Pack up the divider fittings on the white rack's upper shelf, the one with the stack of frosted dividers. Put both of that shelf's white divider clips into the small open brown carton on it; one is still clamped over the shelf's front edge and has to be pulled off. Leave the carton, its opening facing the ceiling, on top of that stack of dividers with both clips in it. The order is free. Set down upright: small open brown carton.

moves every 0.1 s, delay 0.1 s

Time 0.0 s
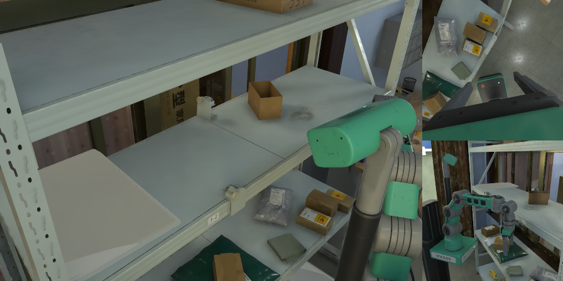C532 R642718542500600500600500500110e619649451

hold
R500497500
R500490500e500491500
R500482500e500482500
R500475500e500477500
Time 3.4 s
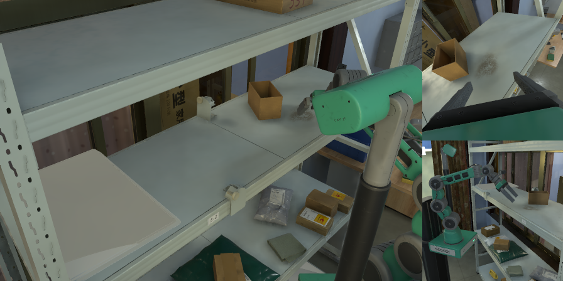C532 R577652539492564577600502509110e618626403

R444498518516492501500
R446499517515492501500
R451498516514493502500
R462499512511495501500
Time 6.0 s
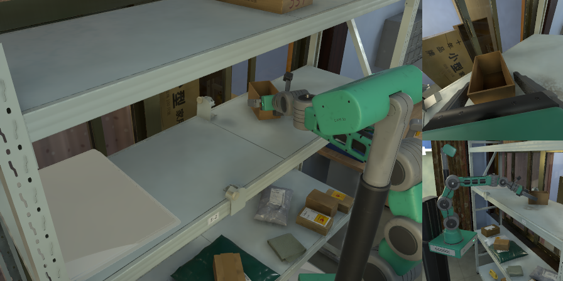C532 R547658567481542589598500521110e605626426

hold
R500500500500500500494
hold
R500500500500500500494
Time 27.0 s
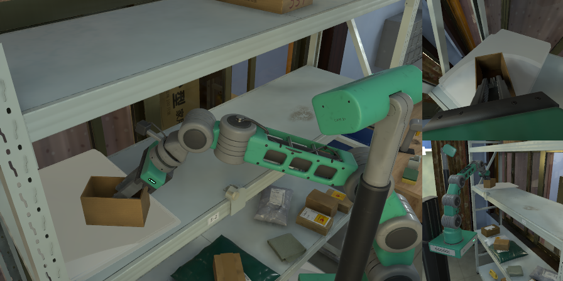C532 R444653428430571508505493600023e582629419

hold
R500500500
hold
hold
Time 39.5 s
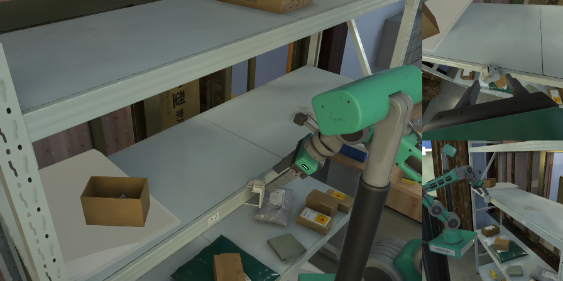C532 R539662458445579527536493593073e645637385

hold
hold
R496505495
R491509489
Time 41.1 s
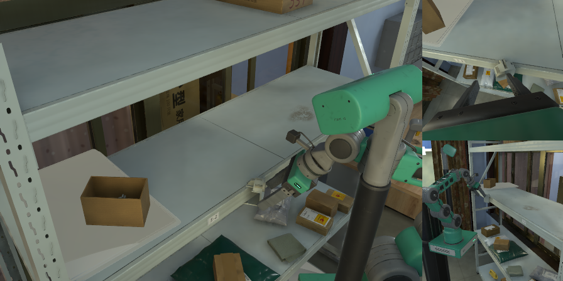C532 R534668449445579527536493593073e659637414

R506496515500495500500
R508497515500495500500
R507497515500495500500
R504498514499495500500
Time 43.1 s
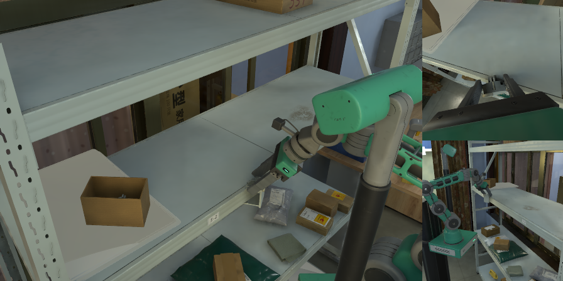C532 R527667461442579522527493596057e640631394

R500500499500500500490
R500500499500500500490
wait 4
R497500495
R495500490
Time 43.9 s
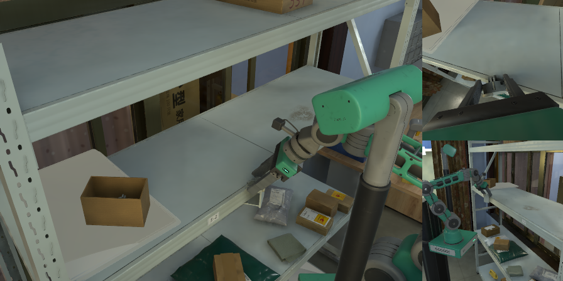C532 R527667460442579522527493596057e641631394

R493500486
R490500482
R489500480
R489500480
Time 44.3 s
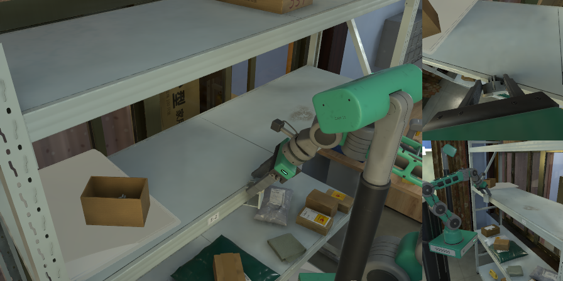C532 R526667458443579524529492595057e645632400

R492500484
hold
hold
R493500486
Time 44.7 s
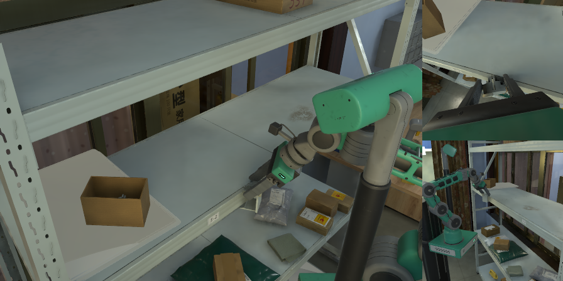C532 R524667455443579524529492595057e647632402

R491500481
R490500480
R489500480
R489500479
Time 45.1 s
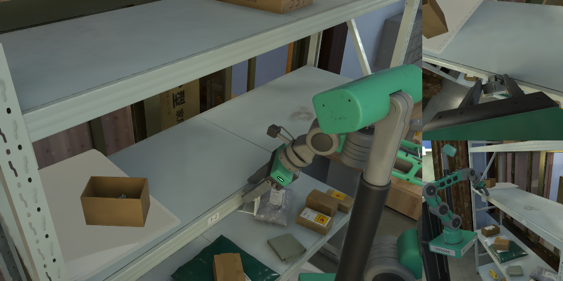C532 R522667451443579524529492595057e648631408

R489500478
R491499476499496501500
R492499475499494501500
R495497473499493501500
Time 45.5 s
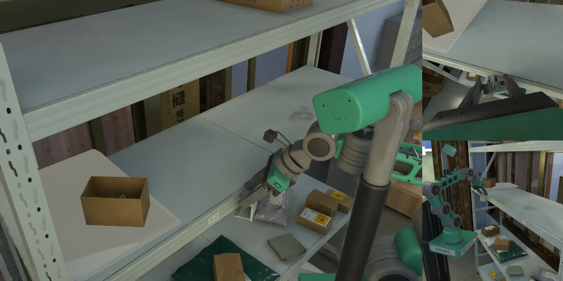C532 R519667443442579521525492597057e649631414

R500493479499494500500
R500483485499494500500
R495471489500495500500
R488460491500495501500
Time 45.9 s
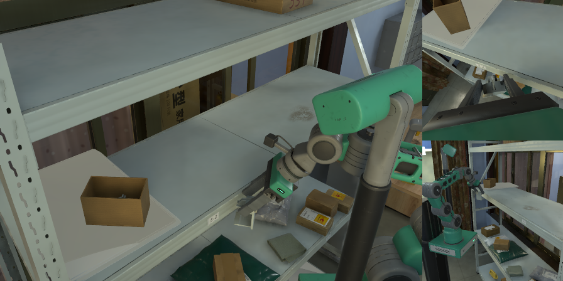C532 R519663437440578517518493598057e648631416

R481453491500495503500
R470454492500495507500
R459459493500496511500
R452465495500496513500
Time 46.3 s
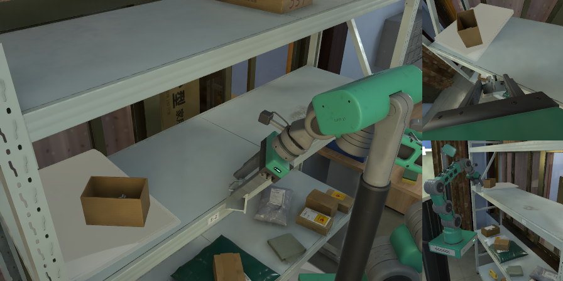C532 R510645434435575513512494599057e639626416

R449468496500497513500
R448471497500497512500
R446474498500498511500
R445477498499498510500
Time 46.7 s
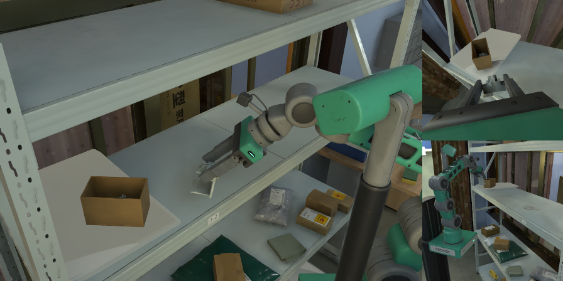C532 R487631432423563510509495599057e625623416

R444480497499498509500
R443485497499498509500
R443489497499498509500
R442493497499498509500
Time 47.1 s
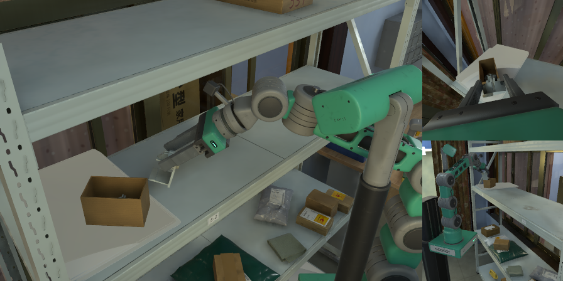C532 R464624431417555507507498600057e607621418

R442497498499498508500
R444500498499498507500
R449502498500498507500
R460502498500499506500
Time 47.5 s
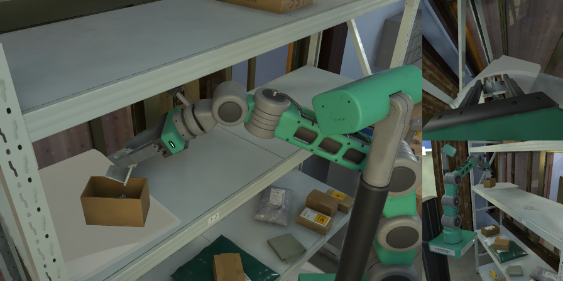C532 R442624430412548504504499600057e589624420

R473502498499499505500
R486500499
R496500501500500501500
R500499500
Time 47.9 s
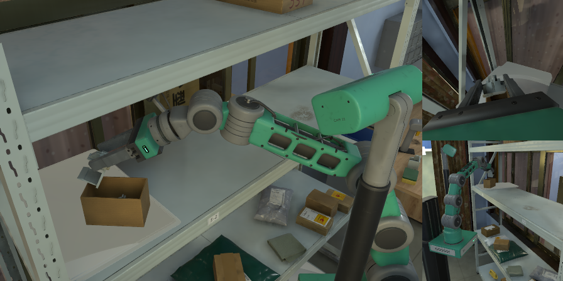C532 R434625430410544503503500600057e583627421

hold
hold
R503504501
R506508500500500498500
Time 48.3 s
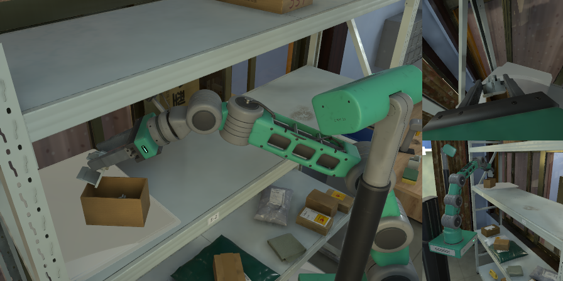C532 R435625429410544503504500600057e583626420

R506514500500500496500
R503519500500500493500
R500522500500500490500
R499520500500500489500
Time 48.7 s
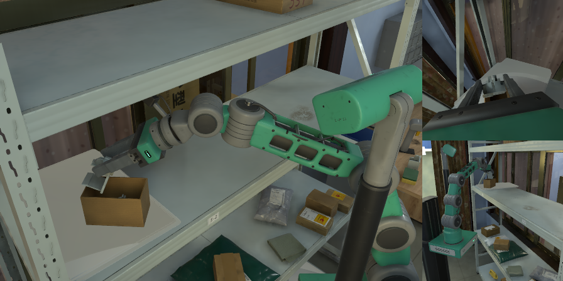C532 R436632429415552503504499600057e582627420

R498517500499500489500
R497514500499500490500
R497513501499500491500
R497513500500500493500
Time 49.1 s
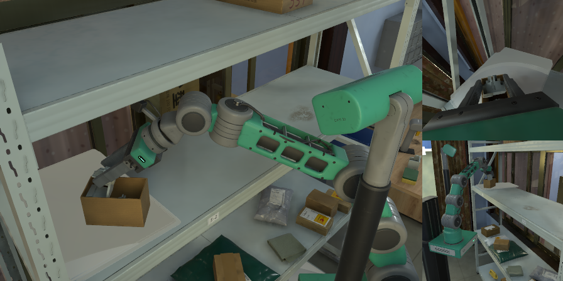C532 R435638429423564503503500600057e574631421

R498510500500500494500
R499508500500500495500
R498506500500500496500
R498505500500500497512
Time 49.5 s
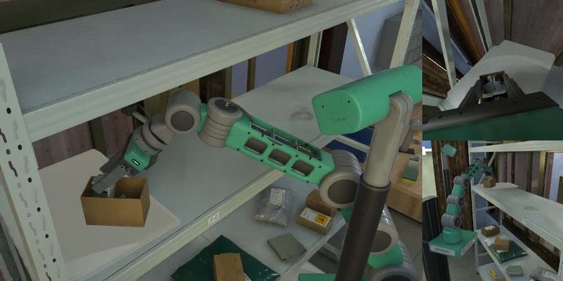C532 R434642430428569503504500600057e568634422

R499502500500500498500
hold
hold
hold
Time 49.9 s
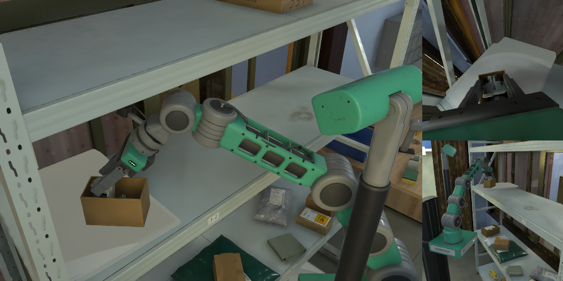C532 R434643430429570503504500600066e566635422

hold
hold
hold
R503496500500500503503
R507492500500500507507
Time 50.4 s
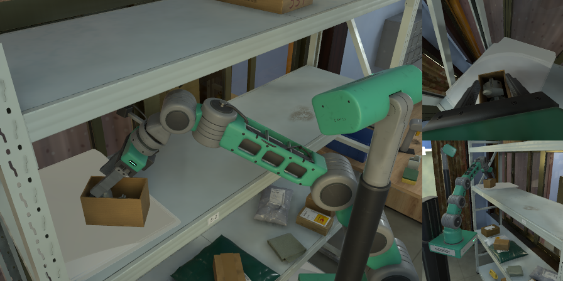C532 R434643430429570503503500600069e567634422

R514487500500500510500
R519487500500501511510
R529492501500501508500
R541497502500501504500
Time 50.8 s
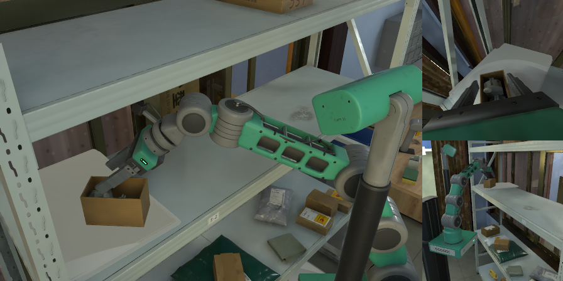C532 R440638430420560503504500600079e585626420

R552498504500501502500
R556498504500501501505
R555500504500502501500
R551500504
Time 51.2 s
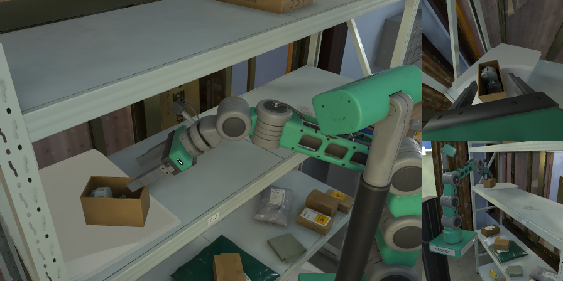C532 R463637431417556505506500600084e609622418

R541500503500501500500
R528500502
R513501501
hold
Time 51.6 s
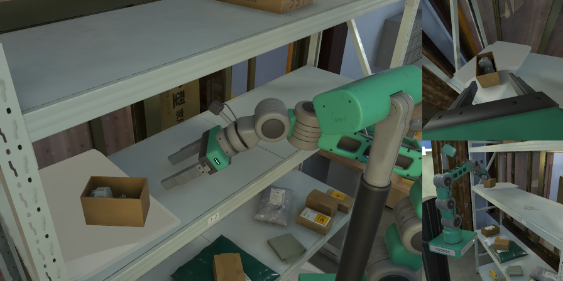C532 R476637432417555506507500600084e622622416

R500501500
hold
hold
hold
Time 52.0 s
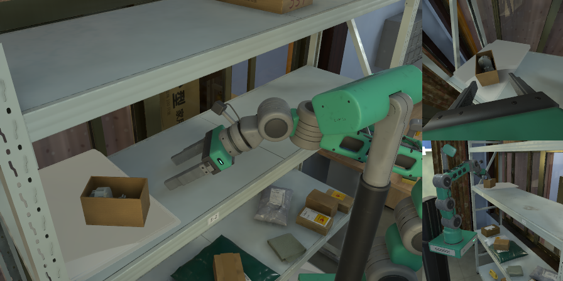C532 R476638432417556506507500600084e621622416

hold
hold
hold
hold
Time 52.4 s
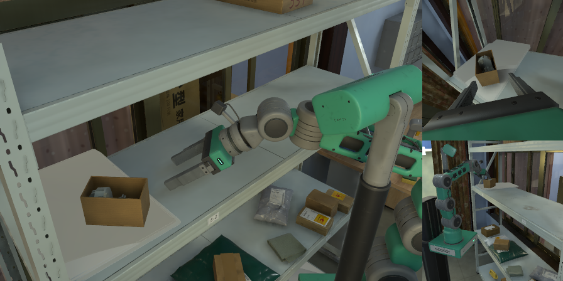C532 R476638432417556506507500600084e621622416

hold
hold
hold
hold
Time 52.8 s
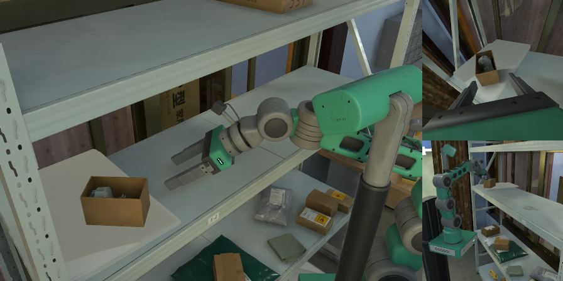C532 R476638432417556506507500600084e621622416

done
